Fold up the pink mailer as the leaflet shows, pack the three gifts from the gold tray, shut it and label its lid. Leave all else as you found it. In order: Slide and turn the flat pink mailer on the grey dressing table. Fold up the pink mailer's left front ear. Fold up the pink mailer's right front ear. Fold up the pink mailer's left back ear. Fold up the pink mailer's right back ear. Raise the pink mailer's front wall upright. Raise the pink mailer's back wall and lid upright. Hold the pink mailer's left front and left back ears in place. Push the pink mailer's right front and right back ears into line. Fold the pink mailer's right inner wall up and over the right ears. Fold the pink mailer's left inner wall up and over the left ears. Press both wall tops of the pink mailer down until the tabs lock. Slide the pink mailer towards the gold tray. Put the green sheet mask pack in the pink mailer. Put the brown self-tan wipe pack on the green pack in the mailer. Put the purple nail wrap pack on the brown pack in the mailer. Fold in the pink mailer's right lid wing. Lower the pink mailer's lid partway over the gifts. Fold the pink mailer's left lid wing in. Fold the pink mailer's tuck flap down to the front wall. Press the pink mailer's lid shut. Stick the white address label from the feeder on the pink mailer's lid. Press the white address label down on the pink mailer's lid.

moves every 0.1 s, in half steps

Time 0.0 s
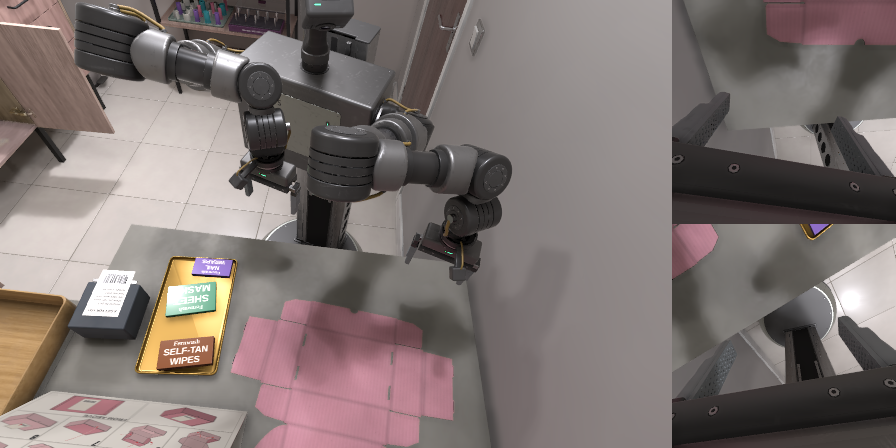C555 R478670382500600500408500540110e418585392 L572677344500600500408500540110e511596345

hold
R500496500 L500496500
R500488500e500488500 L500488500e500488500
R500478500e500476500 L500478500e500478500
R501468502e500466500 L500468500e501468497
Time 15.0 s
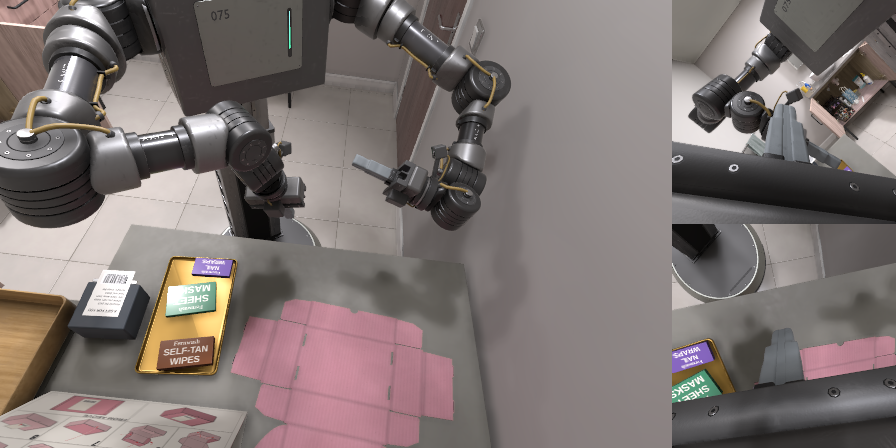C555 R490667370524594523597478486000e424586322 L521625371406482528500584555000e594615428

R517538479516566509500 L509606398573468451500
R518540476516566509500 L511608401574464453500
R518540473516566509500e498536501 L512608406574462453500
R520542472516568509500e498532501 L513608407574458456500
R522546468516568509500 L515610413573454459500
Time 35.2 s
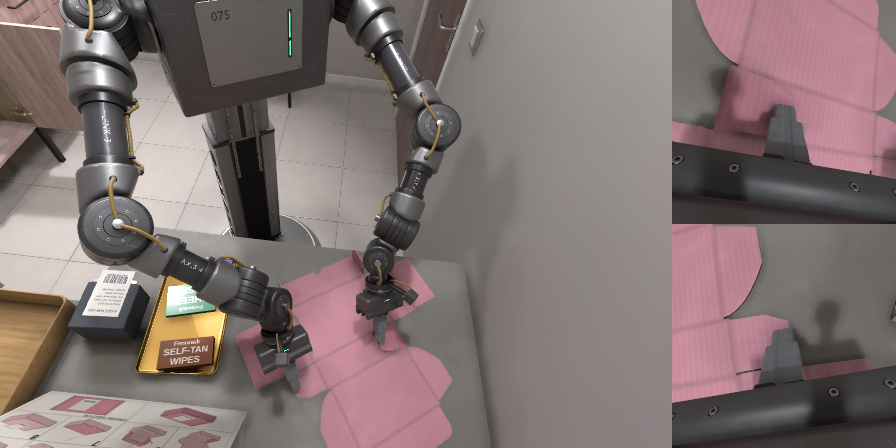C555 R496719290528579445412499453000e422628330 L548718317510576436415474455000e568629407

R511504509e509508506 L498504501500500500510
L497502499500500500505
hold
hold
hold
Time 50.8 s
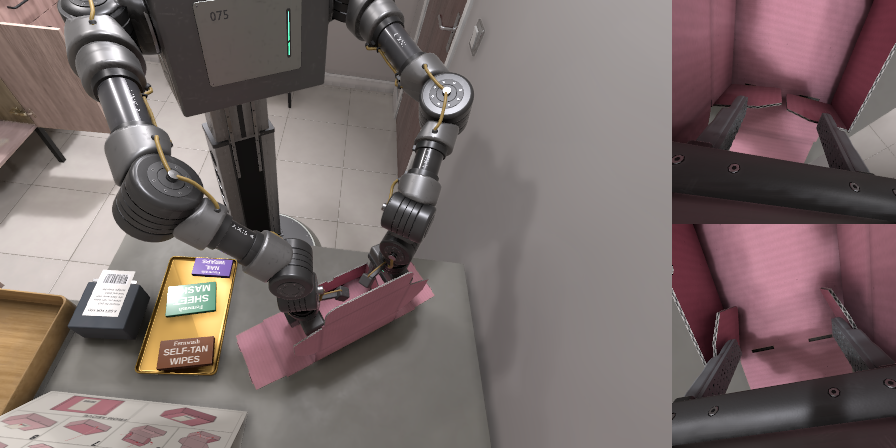C555 R507713326515599508547500412098e448608333 L548707347500600500453500589076e565607397

R538500521
R518502509
R499500498
R456498474
R411496449500502500460e426480453
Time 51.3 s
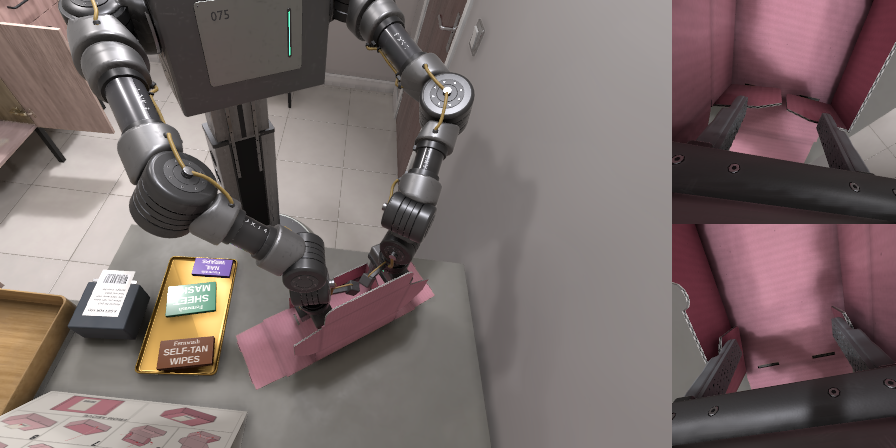C555 R509713327515599508547500412098e448609333 L548707347499600500453500589076e565607397

R393496439501510502460
R399496442502522503460
R422500455502538506460
R445500467501552509460
R455500472502560511460
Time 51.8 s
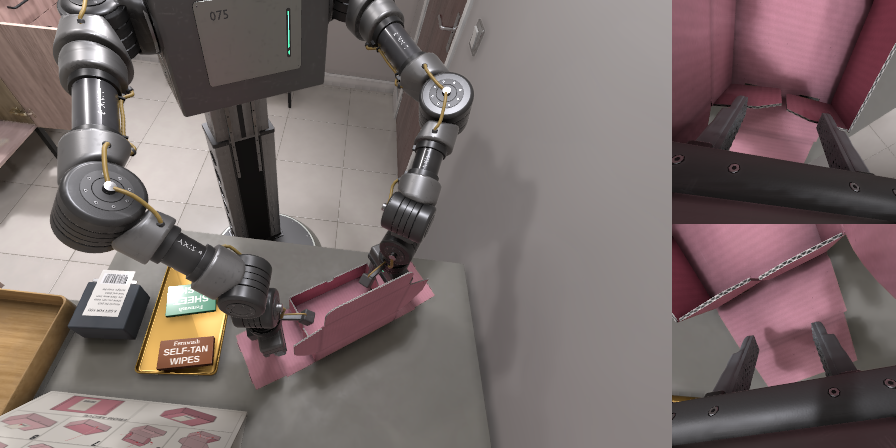C555 R485712314513599505522502402052e428606325 L548707347500600500453500588076e565606397

R455500472502560511460e474502493
R452500472502560511462e472500494
R452500472501560509500e474502493
R454502471499560510500e478508496
R455502472501560512500
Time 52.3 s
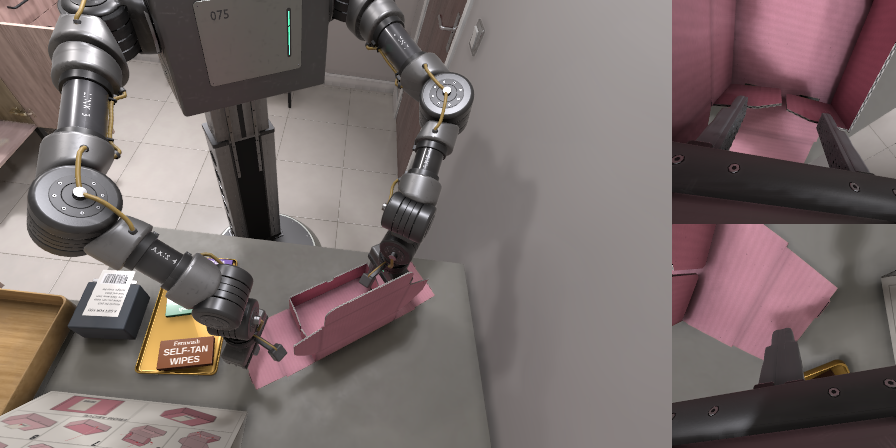C555 R472712307506600501466503406000e421607323 L548707347500600500453500588076e565606397

R459506474502560511500
R462512475501560509500
R472526480501560509500
R485536484501554509500
R494526492502532506500
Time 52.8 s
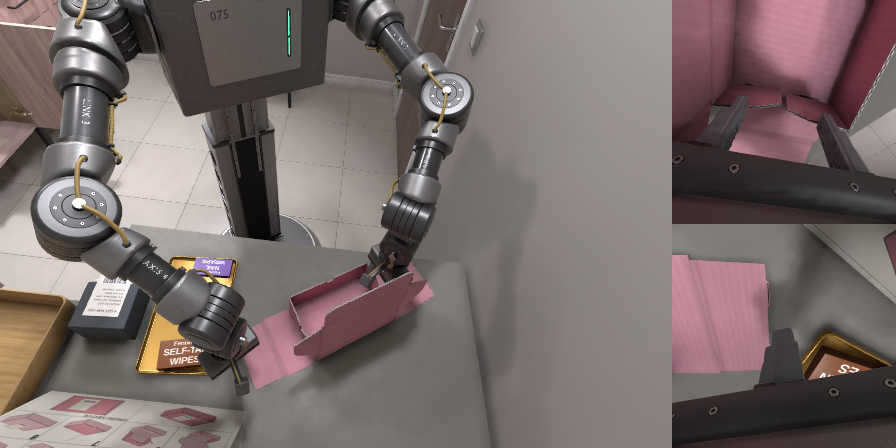C555 R463717301498600501422499437000e420614324 L548707347500600500453500588076e565606397

R501508497499512503500
hold
R500502500
hold
hold
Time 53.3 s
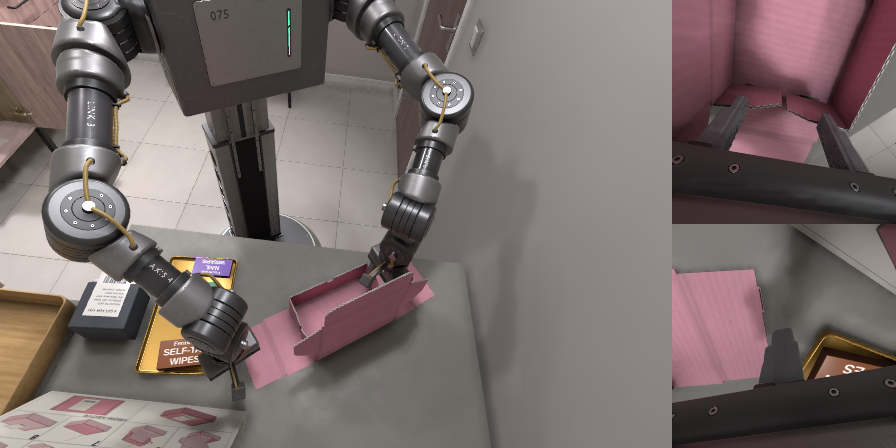C555 R463718301497600501419498441000e421615325 L548707347500600500453500588076e565606397

R506516501500498500500
R511530502
R512530504502498499500
R511518502
R511510505
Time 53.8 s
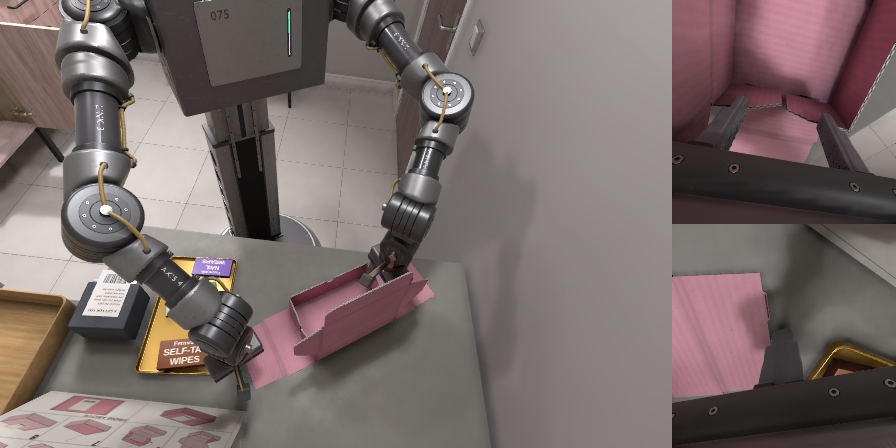C555 R465723301497600502420499440000e424619327 L548707347499600500453500589076e565606397

R512504507
R514504507500500500500
R512502507497500499500
R511496505487498492500e466488489
R513486506475498483500e435482481
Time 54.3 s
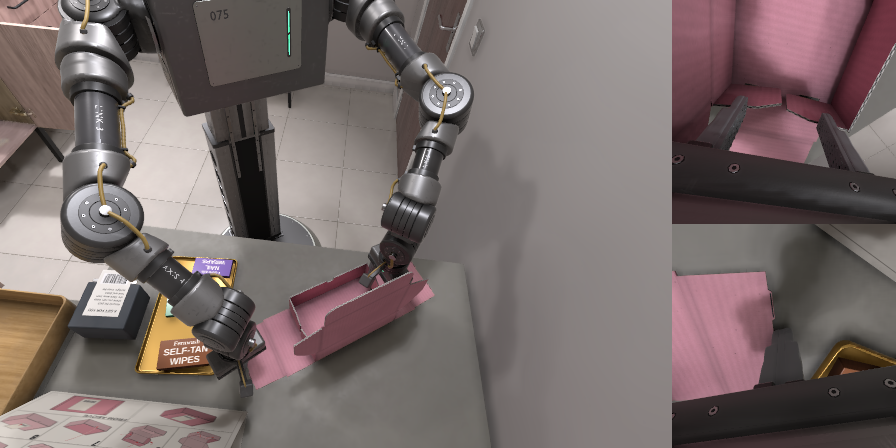C555 R466723302498600497420497441000e422618326 L548707347500600500453500589076e565606397

R514476507470500477500e418484482
R518470509473500470500e419488487
R524464511478500467500e418492492
R526462514484504465500e421498497
R527468516495506467500e438500500
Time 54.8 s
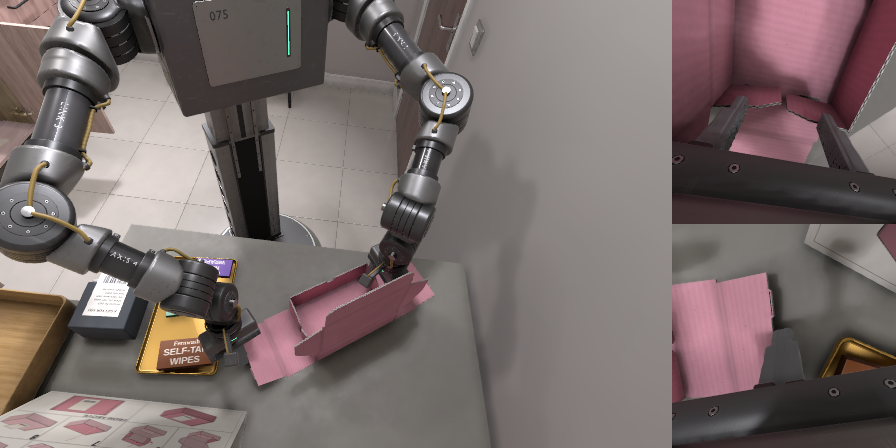C555 R468715303521594472418502443000e401615323 L548707347500600500454500589076e565606397

R524476515505504475500
R520480513510504479500
R519482511511506481500
R520482513511506481500
R527484516512506482500
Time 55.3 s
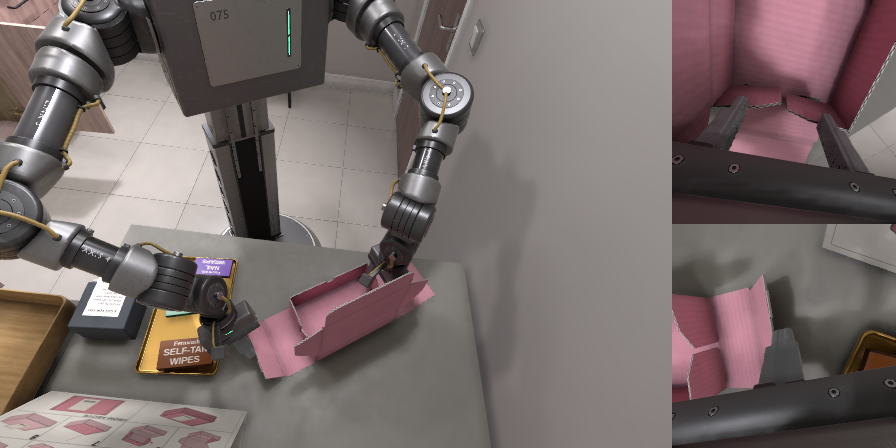C555 R472709305537589476417521449000e392615324 L548707347500600500454500589076e565606397

R527484516514508481500
R527484516512508482500
R517490511508504490500
hold
hold
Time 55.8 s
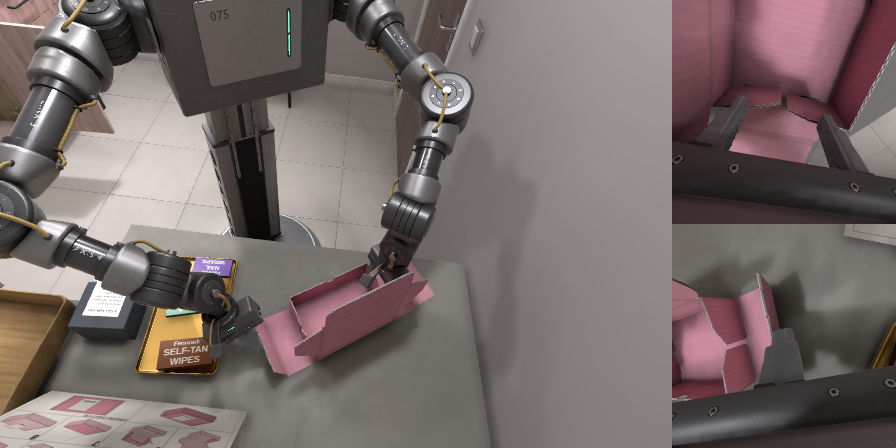C555 R477706308546587480417534455000e389616325 L548707347500600500454500589076e565606397

hold
R518476509502500496516
R535454520504500492536
R550456529e523480492
R557472532502498499540e545488492
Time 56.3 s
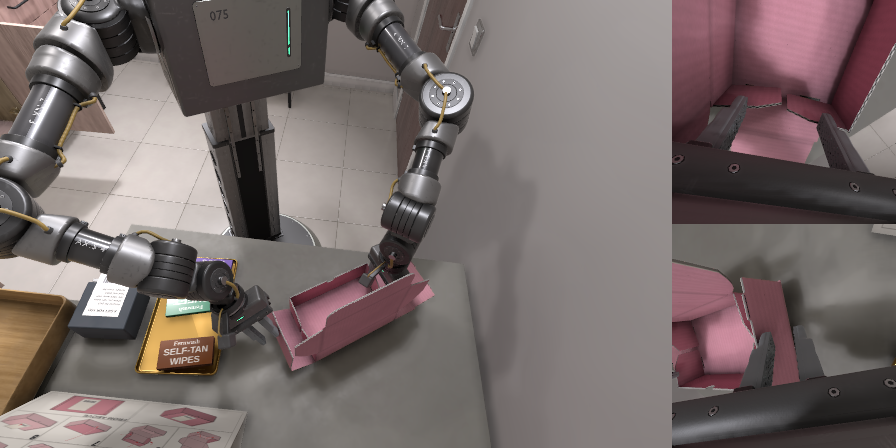C555 R484698312549585482418538456029e391614324 L548707347500600500454500589076e565606397

R561488534502498499532e553500496
R561504534502500496527e552516502
R560518532502500492500e542526506
R553530530504502488497
R545538525503502486500
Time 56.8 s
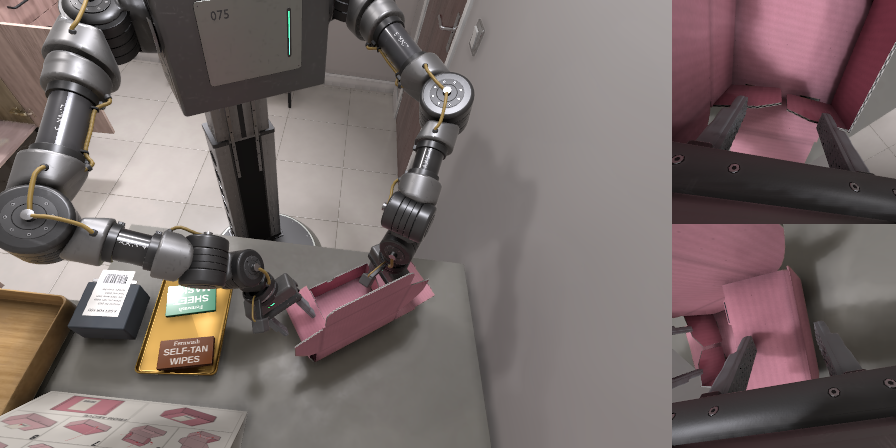C555 R499701320555582483421544458063e403618324 L548707347500600500454500589076e565606397

R535540520500504486500
R522526512
hold
hold
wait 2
R501504497500500500500
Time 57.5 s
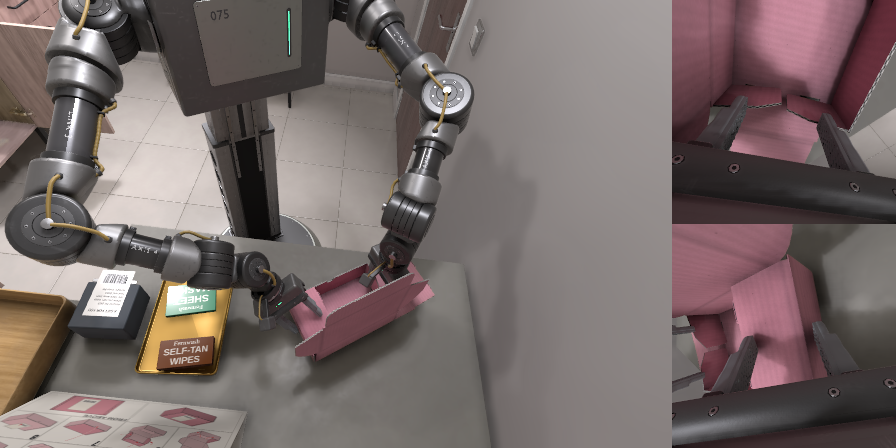C555 R503705323559579482423549459060e404625326 L548707347500600500454500589076e565606397

hold
hold
R502502499
R503502501499502496490
R508504504497504485500
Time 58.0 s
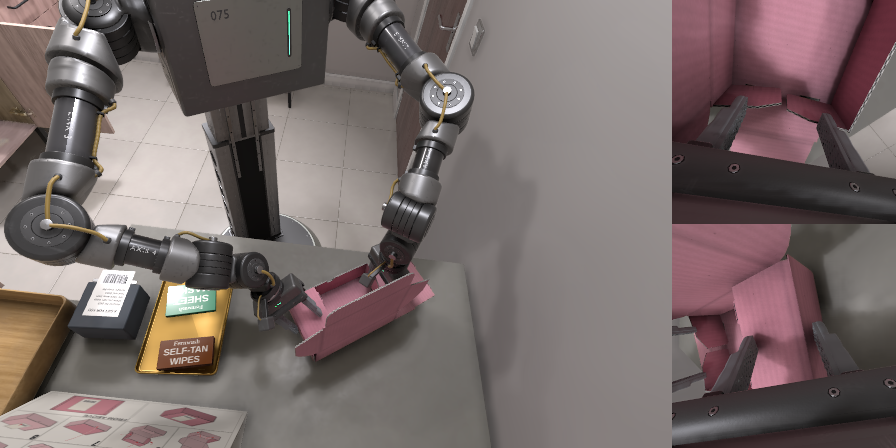C555 R503706323560578482424550459060e403626327 L548707347500600500454500589076e565606397

R508506504491506489483
R506510498480508506500
R511512498474506522495e555496500
R512516497473504528500e568492501
R514518496474502527497
